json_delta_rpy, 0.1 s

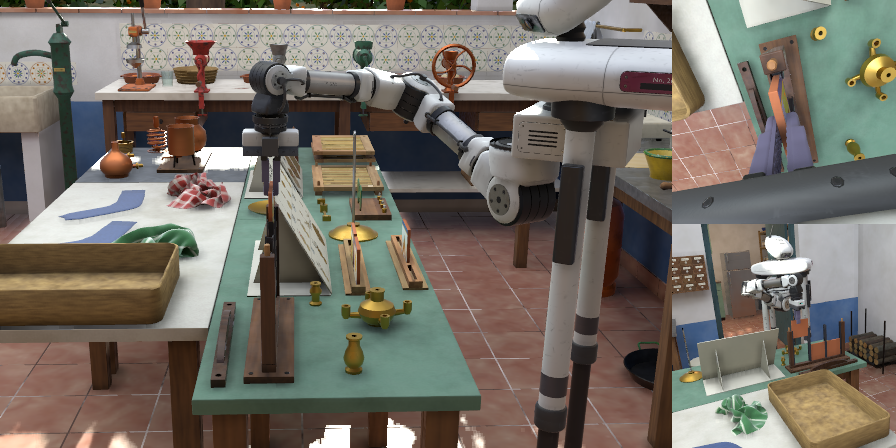R 714 152 280, 1 0 -100, -87 -49 0, 7. Base. Camera -144 1582 690, 43 -86 -28, -89 -45 1

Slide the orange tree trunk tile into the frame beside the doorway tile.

{"arm": {"position": {"x": 0.2, "y": -0.1, "z": -19.8}, "grip": 0.00}}
